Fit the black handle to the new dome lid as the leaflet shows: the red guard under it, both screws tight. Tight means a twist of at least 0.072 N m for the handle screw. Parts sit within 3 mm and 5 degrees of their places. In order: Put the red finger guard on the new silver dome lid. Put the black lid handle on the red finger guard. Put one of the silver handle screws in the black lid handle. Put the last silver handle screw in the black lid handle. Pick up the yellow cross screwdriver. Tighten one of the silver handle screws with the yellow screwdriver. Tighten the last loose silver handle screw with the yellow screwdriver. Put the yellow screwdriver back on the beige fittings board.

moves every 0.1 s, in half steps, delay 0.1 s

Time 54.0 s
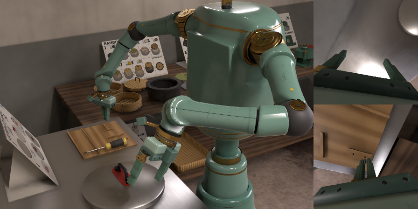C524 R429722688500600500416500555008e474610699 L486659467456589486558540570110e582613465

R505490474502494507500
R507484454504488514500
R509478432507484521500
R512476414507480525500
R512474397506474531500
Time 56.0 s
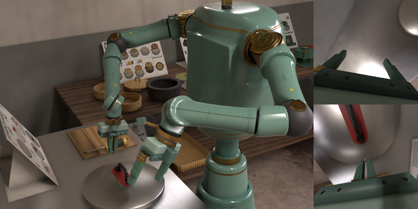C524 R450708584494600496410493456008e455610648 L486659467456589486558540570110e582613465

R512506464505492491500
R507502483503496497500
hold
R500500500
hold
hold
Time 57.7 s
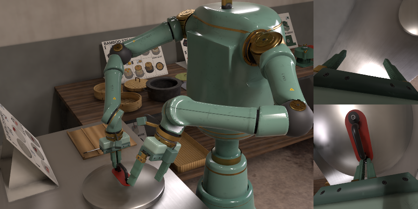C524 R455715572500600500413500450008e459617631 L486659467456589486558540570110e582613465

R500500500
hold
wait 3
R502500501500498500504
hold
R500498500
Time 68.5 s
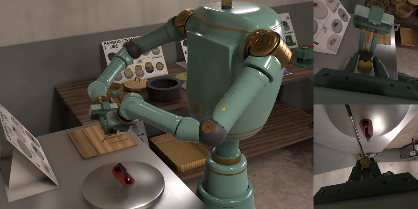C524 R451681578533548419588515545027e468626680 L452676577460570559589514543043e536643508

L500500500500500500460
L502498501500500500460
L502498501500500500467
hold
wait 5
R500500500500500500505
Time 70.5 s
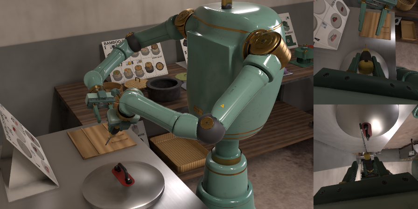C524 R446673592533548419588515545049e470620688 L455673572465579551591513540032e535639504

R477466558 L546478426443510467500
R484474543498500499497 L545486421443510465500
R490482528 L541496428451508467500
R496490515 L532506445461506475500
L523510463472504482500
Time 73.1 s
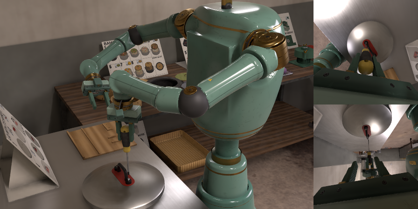C524 R440665604533548419588515545050e472614696 L467672550500600500402500520032e522616502

L502498499502386501500e500502500
L498498499501386498500
L498500501501402498500
L500500500500432500500
L504498501499460502500
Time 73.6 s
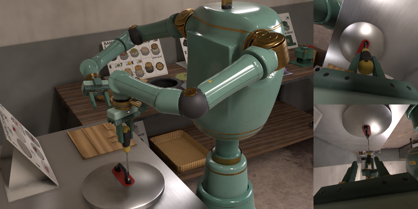C524 R441665604533548419588515545050e472614696 L466672550500600500428500431032e522618503

L501498498500484500500
L501498496502496501500
hold
L502500501500500500500
L501502504498506499500
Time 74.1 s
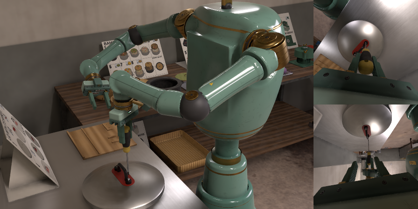C524 R441666604533548419588515545050e472614696 L466672549500600501448500414032e523619503

L500508500500514500500
L498512499500520500500
R500498500 L500512500500524500500
L498508499500522500500
L500508500500514500500
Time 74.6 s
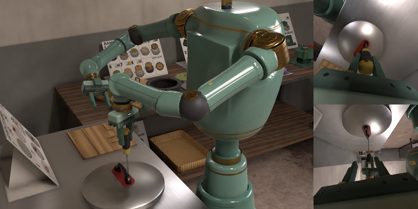C524 R440665604533548419588515545050e472614696 L466675550500600500437500422032e522620503

L502506501500508500500
L502504501
L504504501499502502500
L504504501499508502500
L502502501500524500500
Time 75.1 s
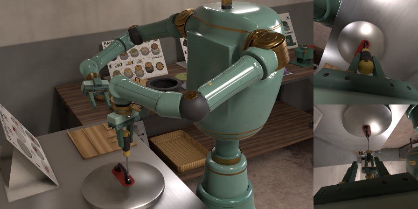C524 R440665604533548419588515545050e472614696 L466677549500600500431500428032e523620503

L500502500501546498500
L498502499501568498500
L502502501500590500500
L504502501499604502500
L504504501499610502500
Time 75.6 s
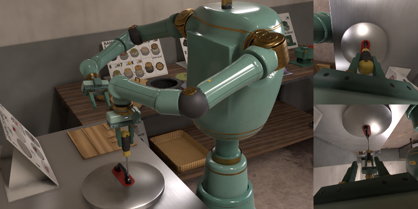C524 R440665604533548419588515545050e472614696 L466677549500600500404500471032e522616503

L501504502498610499500
L501502502498608499500
L500502500500606500500
L500502500500608500500
L504502501499608502500
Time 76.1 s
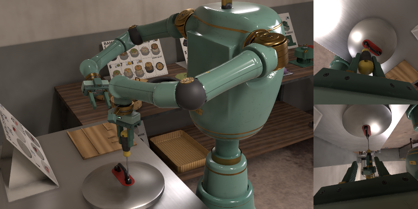C524 R440665604533548419588515545050e472614696 L467677549500600500426500568032e520609502

L504500501499608502500
L500500500500608500500
L500500500500606500500
L499500502500608500500
L499502502500608500500
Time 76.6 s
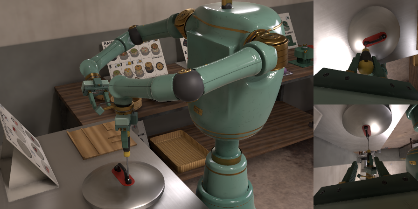C524 R440665604533548419588515545050e472614696 L467677549500600499520501598032e518602502

L501502498502608501500
L500500500502608501500e504492495
L500500500502606501500
L499502502500606500500
L503502503499608502500
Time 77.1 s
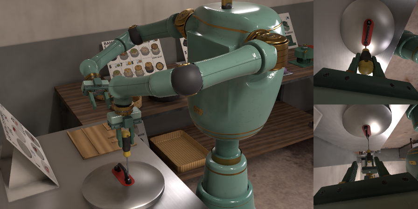C524 R440665604533548419588515545050e472614696 L466677549500600500594500533032e517598503

L499500502500608500500
L498500499502608499500
L500502500502606501500
L501500504499608502500
L501500504499608502500
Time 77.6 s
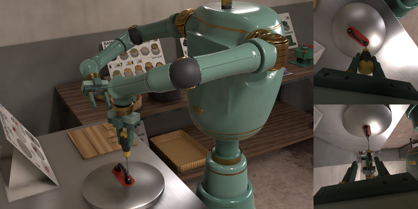C524 R440665604533548419588515545050e472614696 L466677549500600500577500436032e516594504

L499500504500596500500
L502500501502572501500
L502500501502542501500
L502500501502518501500
hold
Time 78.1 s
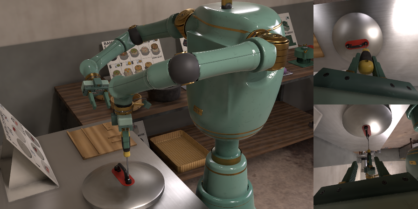C524 R440665604533548419588515545050e472614696 L466677549499600500512500401032e516591505

hold
L500498500502492499500
L500494500502480499500
L502494501502452501500
L501496504500422500500
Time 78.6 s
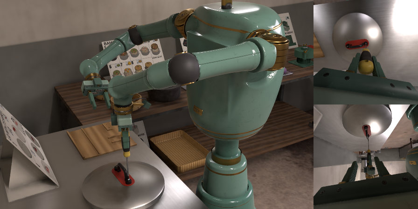C524 R440665604533548419588515545050e472614696 L466677549500600500517500401032e516591505

L500498500501402498500
L501498498502392499500
L502498499502390501500e505518489
L504500501500388500500
L504500501500388500500
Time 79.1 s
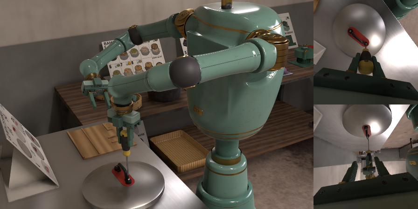C524 R440665604533548419588515545050e472614696 L466676549500600500588500453032e517594504

L504498499502388501500
L501498498502386499500
L500500500501388498500
L501500502500388500500
L501498502500386500500
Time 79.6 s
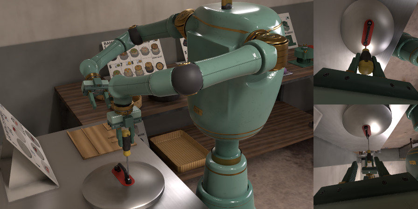C524 R440665604533548419588515545050e472614696 L467677549500600500583500555032e518598502

L501498502500386500500
L502500501500386500500
L499500502500388500500e507528498
L501500498502388499500
L502498499502388501500
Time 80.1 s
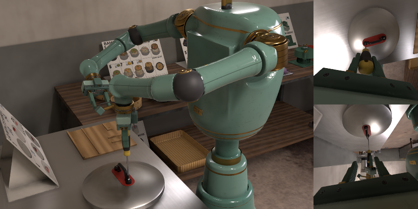C524 R440665604533548419588515545050e472614696 L467677550500600500490500600032e519604502

L501498502500386500500
L498500501501386498500
L498500501501388498500
L500498500500388500500
L502500501500392500500
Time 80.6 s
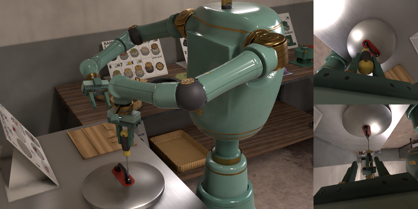C524 R440665604533548419588515545050e472614696 L466676549500600500407500538032e520611502

L502502501500418500500
L502504501500452500500
L500504500500486500500
L502502501500516500500
L502502501500544500500
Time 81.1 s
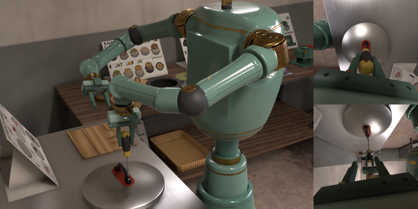C524 R440665604533548419588515545050e472614696 L466677550500600500403500477032e521615502

L502502501500564500500
L502502501500586500500
L502502501500604500500
L502502501500610500500
L502502501500614500500
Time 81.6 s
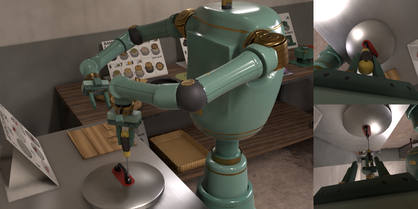C524 R440665604533548419588515545050e472614696 L467677549500600500410500543032e520610502

L500502500500614500500
L500502500500612500500
L504502501499612502500
L504502501499614502500e498486499
L500502500500612500500
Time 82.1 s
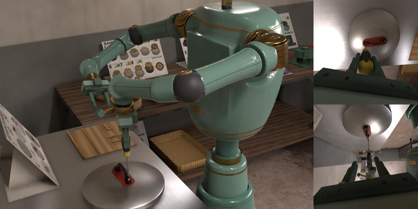C524 R440665604533548419588515545050e472614696 L467677549500600500496500600032e519603502

L500502500500614500500
L500502500500614500500
L500502500500614500500
L499502502500614500500
L501502502499614502500
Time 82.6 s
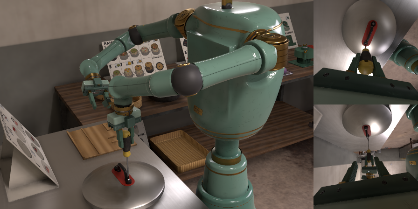C524 R440665604533548419588515545050e472614696 L467677549500600500586500551032e517598503

L499502502500612500500
L499502502500612500500
L501502498502612501500
L500502500502614501500
L499502502500614500500
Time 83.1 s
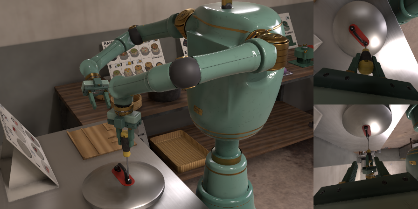C524 R440665604533548419588515545050e472614696 L466677549500600500586500448032e516594504

L501502502499610502500
L501502504499590502500
L499502504500562500500
L502502501502534501500
L502500501502510501500
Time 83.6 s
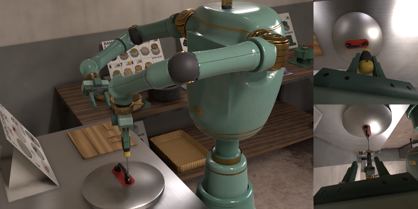C524 R441665604533548419588515545050e472614696 L466677549500600499514499401032e515591506

hold
hold
L502498501502492501500
L502494501502480501500
L500494500502452499500
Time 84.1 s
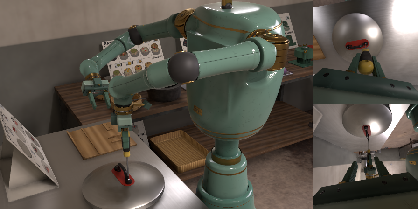C524 R440665604533548419588515545050e472614696 L466677549499600500511500401032e516591506

L500496500502422499500e502516494
L502498501500402500500
L502498501500392500500
L502498501502388501500
L502500499502386501500
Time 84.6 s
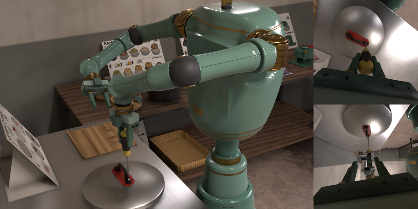C524 R440665604533548419588515545050e472614696 L466677549500600500576500435032e516593504

L500500500501386498500
L500500500501388498500
L502498501500386500500
L502498499502386501500
L504500499502386501500
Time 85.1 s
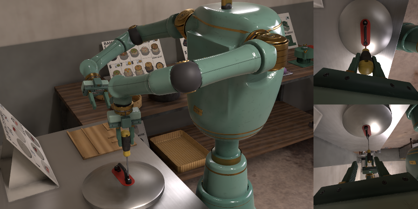C524 R440665604533548419588515545050e472614696 L466677549500600500593500536032e517597503

L501500502500388500500
L499498502501388498500
L499498502501388498500e504526499
L502498501500386500500
L502500501500388500500
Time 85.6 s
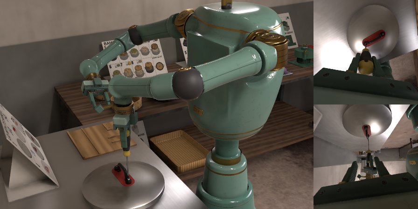C524 R440665604533548419588515545050e472614696 L466677549500600500512500599032e518603502

L501500502500386500500
L501500502500386500500
L501500502500388500500
L502498499502388501500
L499498498502386499500
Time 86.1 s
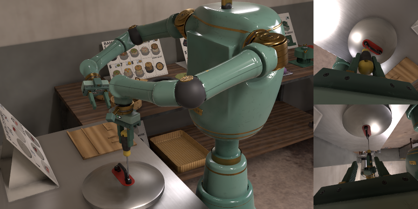C524 R440665604533548419588515545050e472614696 L467677550500600500418500557032e520609502

L499500498502392499500
L499502502500418500500
L501504502500450500500
L502502501500488500500
L502504501500518500500
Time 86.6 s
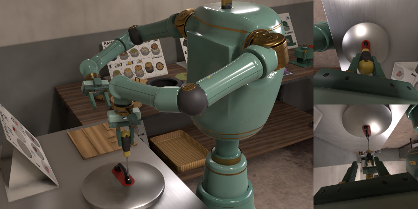C524 R440665604533548419588515545050e472614696 L466677549500600500403500477032e521614502

L502502501500542500500
L502502501500562500500
L502502501500586500500
L501502502498606499500
L501502502498612499500
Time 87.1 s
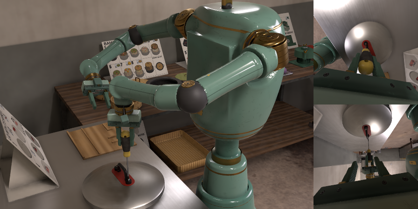C524 R440665604533548419588515545050e472614696 L467677549499600500403499523032e521611502

L502502501500612500500
L502502501500614500500
L502502501500612500500
L502502501500614500500
L502502501500612500500e498488499
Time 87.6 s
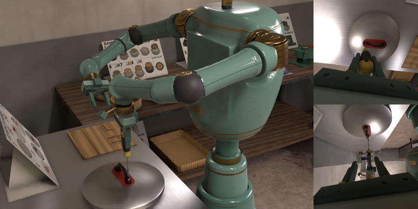C524 R441665604533548419588515545050e472614696 L467677549500600500474500597032e519604502

L500502500500614500500
L500502500500614500500
L500502500500614500500
L500502500500612500500
L500502500500612500500
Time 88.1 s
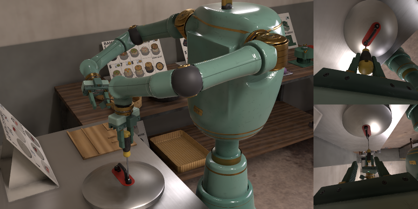C524 R440665604533548419588515545050e472614696 L467677549500600499574500568032e517599503

L499502502500614500500
L499502502500612500500
L500502500502612501500
L500502500502614501500
L501502502499616502500
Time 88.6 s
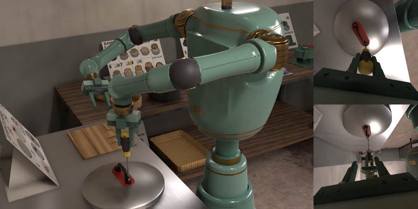C524 R440665604533548419588515545050e472614696 L466677549500600500595500468032e516595504

L501502502499616502500
L499502502500608500500
L499502502500586500500
L499502504500562500500
L500502500502534501500
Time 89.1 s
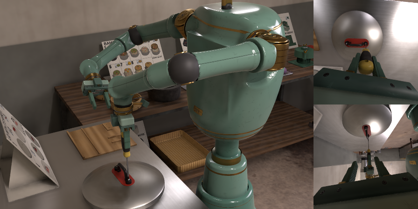C524 R440665604533548419588515545050e472614696 L466678549500600499524499403032e516591506

hold
hold
hold
L501498504500490500500
L501494504500478500500
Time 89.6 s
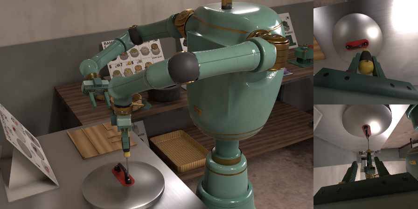C524 R440665604533548419588515545050e472614696 L466678549500600500509500400032e516591506

L502494501502452501500
L502496499504422501500
L502498499502402501500
L501498498502392499500e505520491
L500498500501388498500
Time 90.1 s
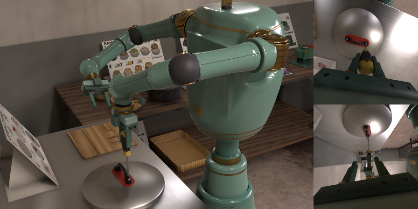C524 R440665604533548419588515545050e472614696 L466677549500600500561500420032e516592505

L500500500501386498500
L502498501500386500500
L502498501500388500500
L504500501500388500500
L502498501500388500500
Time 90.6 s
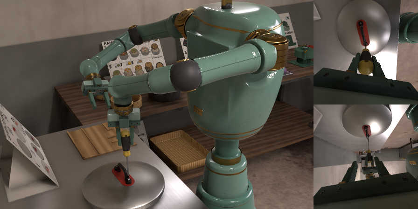C524 R440665604533548419588515545050e472614696 L466677549500600500599500516032e517596503

L502498501500388500500
L502500499502386501500
L504500499502386501500
L501498502500388500500
L498498501501388498500
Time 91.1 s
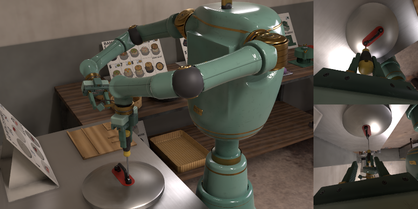C524 R440665604533548419588515545050e472614696 L467677549500600501533500595032e518601502

L499500502501386498500
L502500501500386500500e507528498
L502500501500386500500
L499498502500388500500
R502500501 L499498502500388500500
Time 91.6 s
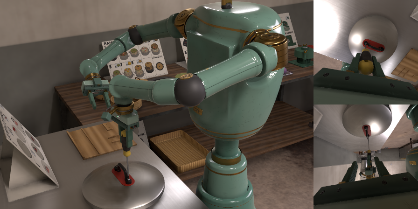C524 R440665604533548419588515545050e472614696 L467677549500600500432500573032e520607502

L502500501502388501500
L502500499502392501500
L498502499501418498500
L498504499501450498500
L500502500500486500500
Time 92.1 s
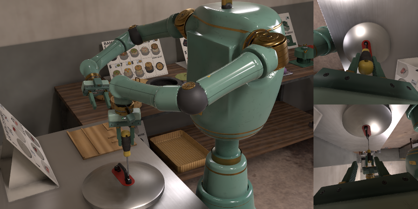C524 R441665604533548419588515545050e472614696 L466677549500600500401500484032e521613502

L502502501500518500500
L502502501500544500500
L502502501500562500500
L502502501500584500500
L502502501500604500500
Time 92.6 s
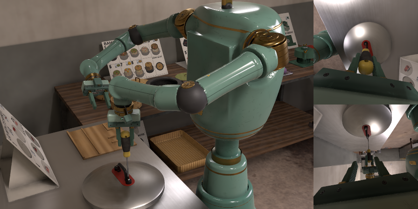C524 R441665604533548419588515545050e472614696 L466678549500600500400500505032e521612502

L504502501499612502500
L504500501499612502500
L501500502498612499500
L501500502498612499500
L502500501500612500500
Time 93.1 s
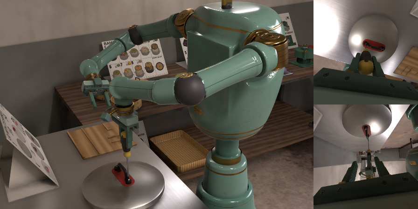C524 R441665604533548419588515545050e472614696 L467678549500600500454500589032e519605502

L502500501500614500500
L500500500500614500500
L500500500500612500500
L500500500500614500500
L500502500500616500500e500492500
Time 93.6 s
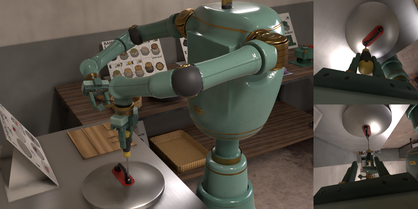C524 R441665604533548419588515545050e472614696 L467678549500600500556500583032e518599503

L500500500500612500500
L501500498502612501500
L500500500500614500500
L500500500500612500500
L498500499500614500500
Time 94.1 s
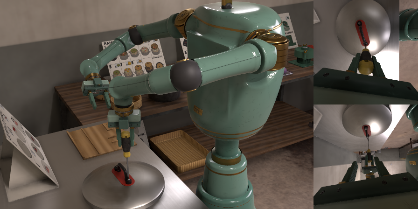C524 R441665604533548419588515545050e472614696 L467678549500600500599500489032e517595504

L498500501500614500500
L501500502499614502500
L501500502499608502500
L499500502500586500500
L499500502500562500500
